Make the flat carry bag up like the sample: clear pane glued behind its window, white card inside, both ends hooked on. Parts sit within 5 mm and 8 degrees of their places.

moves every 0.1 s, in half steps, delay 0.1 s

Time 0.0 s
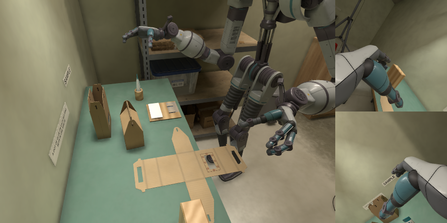C539 R463599514470519406405482526119t521486652i530630654m506630655e601652576 L571618361407526472478524595119t521513652i530370654m506370654e716628452

hold
B500501500
B499503499
B498506498
B497510497
B496514496
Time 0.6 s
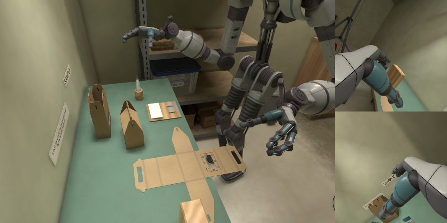C539 R463599513470519406405482527119t521486652i530630654m506630655e602652576 L571618360407526473479524595119t521513652i530370654m506370654e717628451

B495517495
B494519495
B493522494
B493525493
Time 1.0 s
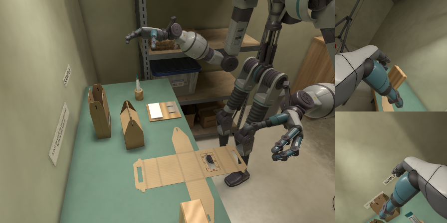C539 R468599510469519407406482528119t521486652i530630654m506630655e607652570 L574618355407526474480524595119t521513652i530370654m506370654e720628444

B492527492
B491529492
B490532491
B490534490
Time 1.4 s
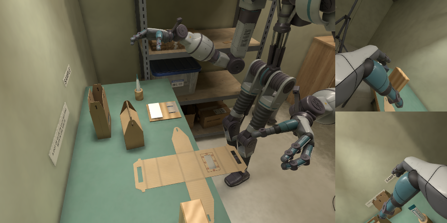C539 R475599504467519408406482530119t521486652i530630654m506630655e616652562 L578618347406526476482524595119t521513652i530370654m506370654e726628433

B490536490
B489537489
B489538489
B489539489
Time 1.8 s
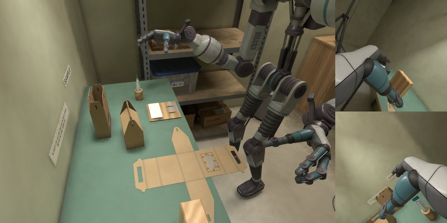C539 R485599497464519409407482533119t521486652i530630654m506630655e627652550 L582618336406526479485524596119t521513652i530370654m506370654e733628417

B488539489
B488539489
B488540488
B488540488
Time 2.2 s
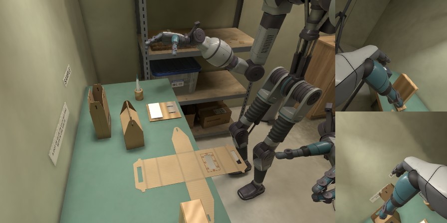C539 R495599488461519410408482536119t521486652i530630654m506630655e639652536 L587618324405526482488524596119t521513652i530370654m506370654e741628400

B488539489
B489538490
B489538489
B490536489
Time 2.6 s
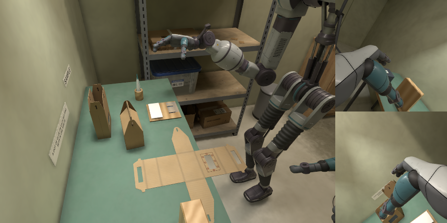C539 R505598478458519411410482539119t521486652i530630654m506630655e650652522 L592618312405526485491524597119t521513652i530370654m506370654e748628383

B490534490
B490533491
B491531491
B492528492
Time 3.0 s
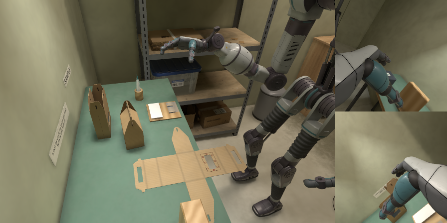C539 R513599470455519413411482542119t521486652i530630654m506630655e660652509 L595618301404526488494524597119t521513652i530370654m506370654e753628367

B492526493
B493523494
B494520494
B495517495
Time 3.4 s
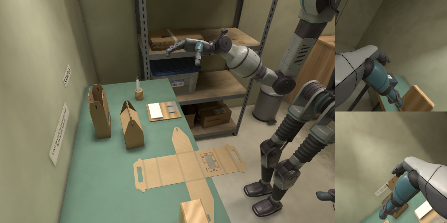C539 R520599463453519414412482544119t521486652i530630654m506630655e667652499 L598618293404526490497524597119t521513652i530370654m506370654e757628355

B495515496
B496511497
B498508497
B499505498
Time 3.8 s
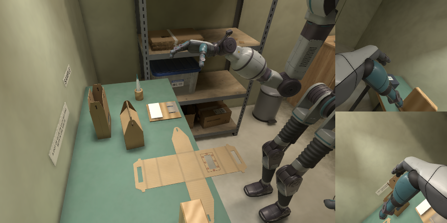C539 R523598459452519414413482545119t521486652i530630654m506630655e671652493 L599618288404526491498524597119t521513652i530370654m506370654e759628348

hold
hold
hold
hold
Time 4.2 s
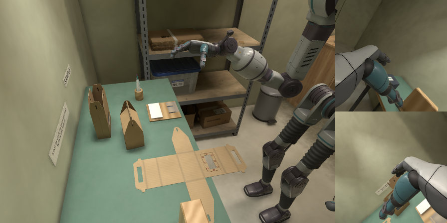C539 R524599459452519414413482545119t521486652i530630654m506630655e672652492 L599618287404526492498524597119t521513652i530370654m506370654e760628347

hold
hold
R500516500501500498500e506504538 L502514501501500498500e485526545
R502540501501500496500e511510586 L503534502501500496500e465560601
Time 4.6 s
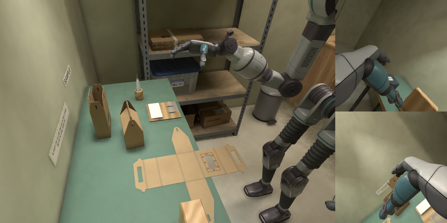C539 R524599459452519414413482545119t521486652i530630654m506630655e672652492 L599618287404526492498524597119t521513652i530370654m506370654e760628347

R502560504e512520606 L505550503e451576626
R501558506e506526597 L502550504500500500500e445576617
R500546500e498528580 L498548499e444572597
R498532496e489530560 L498538496e449564574
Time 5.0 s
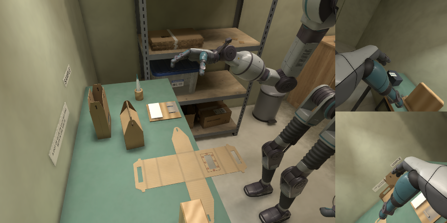C539 R525611460452521415412484545119t521486652i530630654m506630655e675656511 L600628288405529492499523597119t521514652i530370654m506370654e751642369

R499522494e485532545 L495528497499500504500e456560557
R498508499499500504500e480534535 L496512499498500506500e458558542
R497492501e482518527 L496498499e464540534
L497492501e478516519
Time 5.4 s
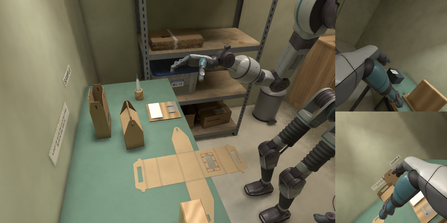C539 R524616459452520415412483545119t521486652i530630654m506630655e672663522 L599635287404527492499524597119t521514652i530370654m506370654e742655382

Le492500509
R501510498500500500500
hold
E496499
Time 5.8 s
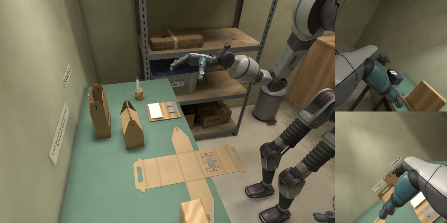C539 R524614459452519414413482545119t521486652i530630654m506630655e670663523 L599634287404526492499524597119t521514652i530370654m506370654e739657384

E476494
E447485
E419478
E406474
